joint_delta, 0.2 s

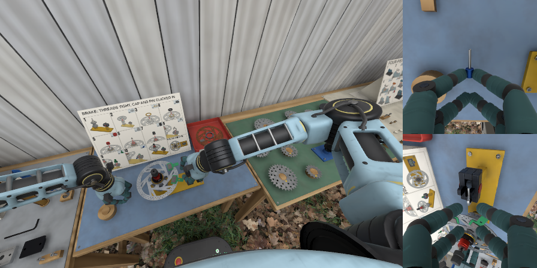R joints 85 42 -106 132 -130 57 91, 382 -18 903, 32 38 -87, -92 -10 -39, 17, tips 19 -17 131, 19 16 131, -19 16 131, -19 -16 131. L joints 93 63 -124 120 -106 62 -22, 372 250 814, 0 0 -100, 11 -99 0, 5, tips 19 10 131, 19 -11 131, -19 -5 130, -19 5 130. Torso joints 704. Base. Camera 129 -16 1401, 64 -14 -76, -21 -98 0

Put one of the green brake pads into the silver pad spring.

R494495498472523483478501i500501500m500499500r500500500 L500500500500500500500495t500484492i498526485m500519489r500482489 B500500500
